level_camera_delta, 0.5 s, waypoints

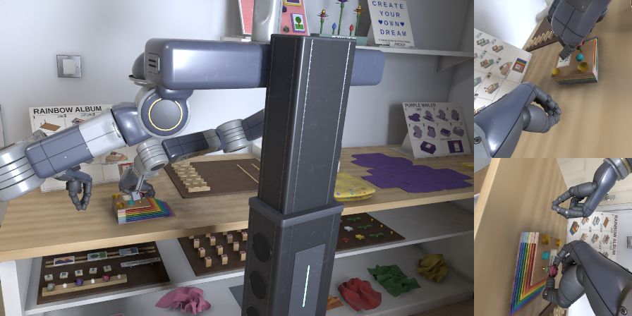R -260 490 1101, 24 77 60, -96 8 27, 13, tips 17 27 107, 18 64 108, 6 45 63, -10 43 56, -22 42 51. L -432 514 1058, 0 100 0, -44 0 -90, 0, tips 15 -43 124, 24 -51 125, 7 -51 125, -10 -42 60, -22 -40 54. Base. Camera 556, 2 30 95, 100 -6 0

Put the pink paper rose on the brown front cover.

R500504499498500494487t500504497i501495498m500500500r500499500l500500500 L500500500t501497499i499502499m500501499r500500500l501500500 B500500500
